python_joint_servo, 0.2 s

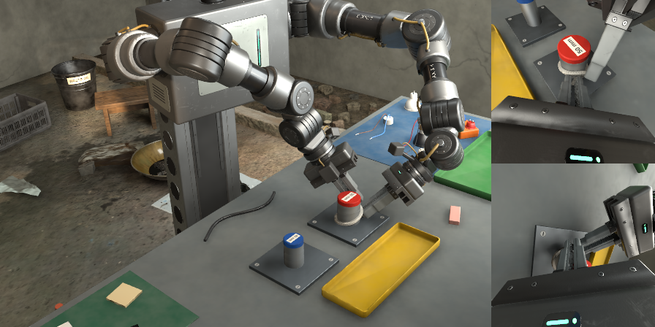R joints 110 1 -126 106 -33 -23 -124, 549 49 781, 45 38 -81, 57 58 59, 5. L joints 94 19 -128 69 -8 55 -130, 586 51 766, -30 -75 -59, -86 48 -17, 9. Torso joints 569. Base. Camera 1400 -727 1524, -75 44 -49, 53 84 -6
right.servo_j([1.911, 0.016, -2.207, 1.859, -0.583, -0.397, -2.163])
right.gripper.move(0.005)
left.servo_j([1.634, 0.330, -2.242, 1.200, -0.138, 0.963, -2.267])
left.gripper.move(0.009)
torso.move(0.569)
base.move(0.000, 0.000, 0.000)

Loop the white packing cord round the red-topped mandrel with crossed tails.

right.gripper.move(0.000)
left.servo_j([1.630, 0.331, -2.230, 1.198, -0.140, 0.944, -2.251])
